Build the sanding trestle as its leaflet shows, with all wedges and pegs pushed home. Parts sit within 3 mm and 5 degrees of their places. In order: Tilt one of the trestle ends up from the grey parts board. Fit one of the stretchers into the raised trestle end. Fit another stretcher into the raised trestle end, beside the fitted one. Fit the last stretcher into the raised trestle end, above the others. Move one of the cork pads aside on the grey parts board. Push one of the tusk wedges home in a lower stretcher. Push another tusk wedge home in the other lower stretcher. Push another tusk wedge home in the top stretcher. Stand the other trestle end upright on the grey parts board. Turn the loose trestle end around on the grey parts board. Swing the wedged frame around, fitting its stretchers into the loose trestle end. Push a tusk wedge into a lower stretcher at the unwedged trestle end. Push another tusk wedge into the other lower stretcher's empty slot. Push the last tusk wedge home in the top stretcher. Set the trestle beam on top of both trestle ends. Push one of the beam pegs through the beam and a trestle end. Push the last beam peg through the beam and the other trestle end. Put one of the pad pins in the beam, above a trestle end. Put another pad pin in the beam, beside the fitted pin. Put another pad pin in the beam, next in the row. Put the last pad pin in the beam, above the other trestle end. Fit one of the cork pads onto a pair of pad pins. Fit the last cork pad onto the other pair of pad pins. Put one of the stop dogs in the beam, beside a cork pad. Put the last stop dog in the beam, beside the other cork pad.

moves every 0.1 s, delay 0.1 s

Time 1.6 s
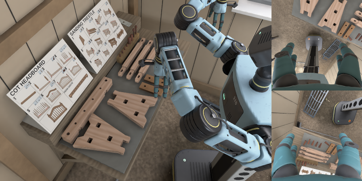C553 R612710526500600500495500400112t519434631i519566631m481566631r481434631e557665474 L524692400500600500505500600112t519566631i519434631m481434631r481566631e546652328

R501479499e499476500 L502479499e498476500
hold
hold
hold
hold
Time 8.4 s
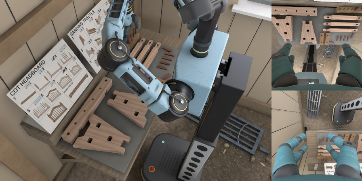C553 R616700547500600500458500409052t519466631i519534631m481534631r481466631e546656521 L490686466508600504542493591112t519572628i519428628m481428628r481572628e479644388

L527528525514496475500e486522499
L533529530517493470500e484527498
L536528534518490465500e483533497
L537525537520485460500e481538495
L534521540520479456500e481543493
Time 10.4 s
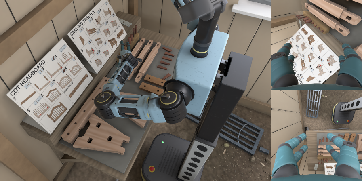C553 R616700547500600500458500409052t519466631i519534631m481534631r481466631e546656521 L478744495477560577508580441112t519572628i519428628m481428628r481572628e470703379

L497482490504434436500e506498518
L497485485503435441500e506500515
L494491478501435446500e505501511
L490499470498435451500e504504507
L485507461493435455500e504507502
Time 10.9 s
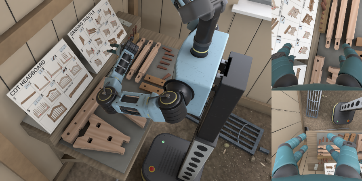C553 R616700547500600500458500409052t519466631i519534631m481534631r481466631e546656521 L476740488474579556594535494112t519572628i519428628m481428628r481572628e472703383

L481515452489436460500e503509498
L480521445485438464500e503512493
L480524440483442469500
L483525439481448474500
L487523443481455479500
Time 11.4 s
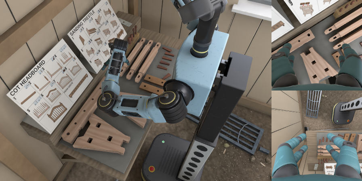C553 R616700547500600500458500409052t519466631i519534631m481534631r481466631e546656521 L469748468486596523575496566112t519572628i519428628m481428628r481572628e473708380

L490519449482463483500
L494514459485471487500
L496510470489480491500
L498506481493488495500
hold
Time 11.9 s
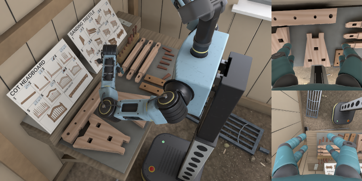C553 R616700547500600500458500409052t519466631i519534631m481534631r481466631e546656521 L467753453499600502546498589112t519572628i519428628m481428628r481572628e473711377

hold
hold
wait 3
R502498498499500498500
R503497498498499495500
R504495497497498492500
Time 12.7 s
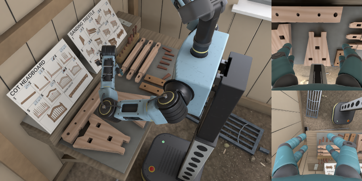C553 R616700547500600500458500409052t519466631i519534631m481534631r481466631e546656521 L466754451500600500543500590112t519572628i519428628m481428628r481572628e474712376

R505494497496497489500e490516499
R506492496495497486500e488521499
R507490497494496483500e487526499
R507488497493496480500e485532498
R507486497491495477500e485536497
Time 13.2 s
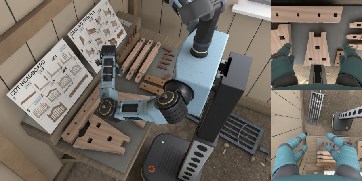C553 R618698546515599494461501408052t519466631i519534631m481534631r481466631e542662520 L466754451500600500543500590112t519572628i519428628m481428628r481572628e474712376

R507484497489494474500e484543495
R506482498488493471500e485547493 Le500500500
R504480499486492468500e487552491
R501478501485492465500e488558487
R497477502483491463500e493563485
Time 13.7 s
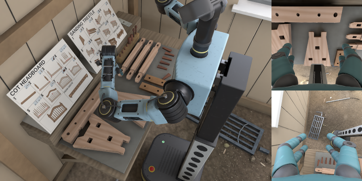C553 R621691546549586484469500405052t519466631i519534631m481534631r481466631e536678519 L466754451500600500543500590112t519572628i519428628m481428628r481572628e474712376

R493477504481491461500e498567482
R489478506479490459500e504572478
R484480508478490457500e510574473
R479483510476489455500e518576468
R474488512474489454500e526575463
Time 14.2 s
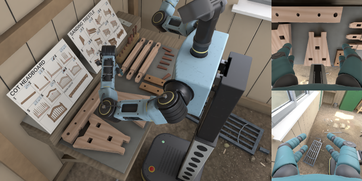C553 R619681548590538477480487403052t519466631i519534631m481534631r481466631e537709509 L466754452500600500543500590112t519572628i519428628m481428628r481572628e474712376

R469494514473489452500e535574458
R465502515471489451500e544570454
R462511515469489450500e552565449
R460520513467491448500e561558444
R454517503468499443500e561547446
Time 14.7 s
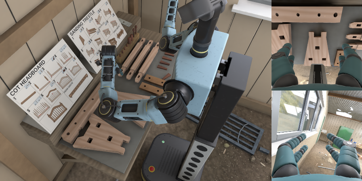C553 R606679555594468491479464409052t519466631i519534631m481534631r481466631e553736491 L466754452500600500543500590112t519572628i519428628m481428628r481572628e474712376

R445501490474512438500e551531458
R432488481483522435500e536518471
R418486480491526432500e525510482
R405497486495526430500e520507487
R398516494496524428500e518505489
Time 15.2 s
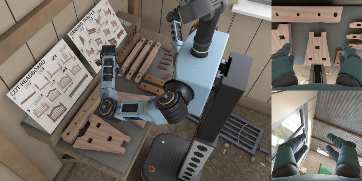C553 R580677551539408497434474429052t519466631i519534631m481534631r481466631e568745478 L466754451500600500543500590112t519572628i519428628m481428628r481572628e474712376

R394537500497522426500e519505490
R387548499505524421500e531504498
R373553486524528413500e554501513
R366567465550529407500e577492529
R376595445575523408500e591481539
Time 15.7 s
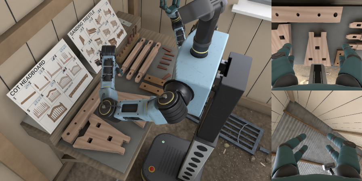C553 R539688550451413496424544452052t519466631i519534631m481534631r481466631e576746477 L466754451500600500543500590112t519572628i519428628m481428628r481572628e474712376

R404626430593511416500e594468543
R443647421602493428500e587456546
R470632418588476442500e566449555
R479586424551472455500e534447566
R478539435513480464500e504448574
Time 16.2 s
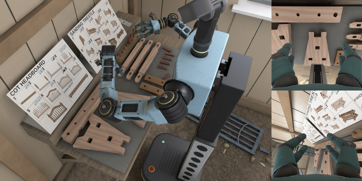C553 R500739521411534469509579561052t519466631i519534631m481534631r481466631e611732496 L466754451500600500543500590112t519572628i519428628m481428628r481572628e474712376

R479511449489493466500e485447574
R486502463480504465500e478444568
R497503477480512463500e478441558
R507505489483519462500e481438549
R516508502486524463500e485437539
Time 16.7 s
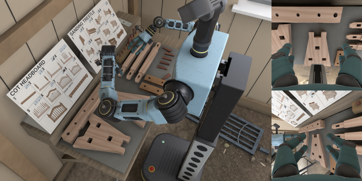C553 R495747504437565457542574552052t519466631i519534631m481534631r481466631e605711521 L466754452500600500543500590112t519572628i519428628m481428628r481572628e474712376

R522509513489529465500e490438530
R526509522492532467500e494438523
R529508528495533470500e496442516
R531506533497534473500
R533504535498534477500
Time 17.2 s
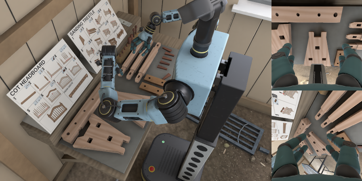C553 R503752510457584468585550517052t519466631i519534631m481534631r481466631e602687530 L466754452500600500543500590112t519572628i519428628m481428628r481572628e474712376

R533502535499533480500
R531499533500531483500e504463499
R528498530500529486500e505471497
R525496527501525489500e505477496
R522497522501522491500e505483496
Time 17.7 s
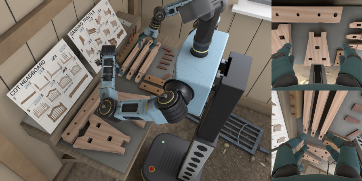C553 R514753523467593481594529481052t519466631i519534631m481534631r481466631e604674530 L466754452500600500543500590112t519572628i519428628m481428628r481572628e474711376

R518496517501517493500
R514497512501512495500
R509498507501508497500
hold
hold
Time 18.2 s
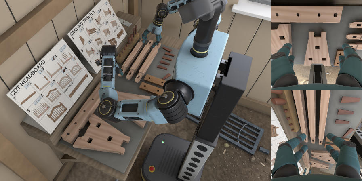C553 R521752531473596489589521459052t519466631i519534631m481534631r481466631e606667529 L466754451500600500543500590112t519572628i519428628m481428628r481572628e474712376

hold
hold
R501517499 L501517498
R501534499 L501535498
R501550499 L501550498
